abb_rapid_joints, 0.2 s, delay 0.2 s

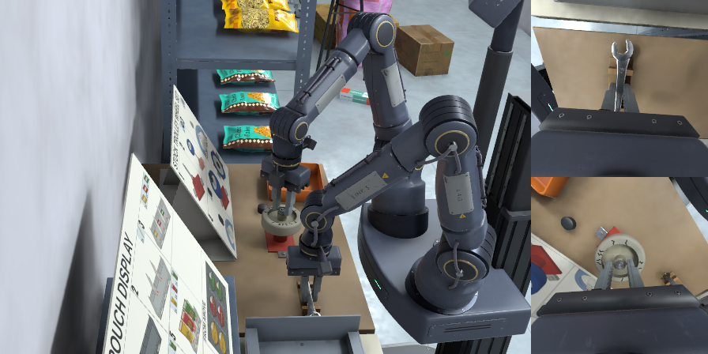R joints -34 24 -10 107 -16 60 172, 394 -82 99, -1 0 -100, -68 73 0, 26. L joints -31 25 -20 119 -17 43 108, 377 151 23, 0 0 -100, 99 -12 0, 13. Torso joints 431. Camera 742 1247 1025, -19 -83 -52, -98 19 6
T_ROB_R: MoveAbsJ [-34.5,23.6,-9.8,106.7,-16.3,60.0,171.6], vmax, fine, tool0;
T_ROB_R: g_MoveTo 25.6;
T_ROB_L: MoveAbsJ [-30.7,24.9,-20.3,119.0,-16.8,42.9,108.0], vmax, fine, tool0;
T_ROB_L: g_MoveTo 12.9;
Set_torso [431.4];

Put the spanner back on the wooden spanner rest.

T_ROB_R: MoveAbsJ [-34.8,23.6,-9.8,106.8,-16.6,59.8,172.0], vmax, fine, tool0;
T_ROB_R: g_MoveTo 0.0;
T_ROB_L: MoveAbsJ [-30.7,25.1,-20.3,118.9,-16.7,42.9,108.1], vmax, fine, tool0;
T_ROB_L: g_MoveTo 33.8;
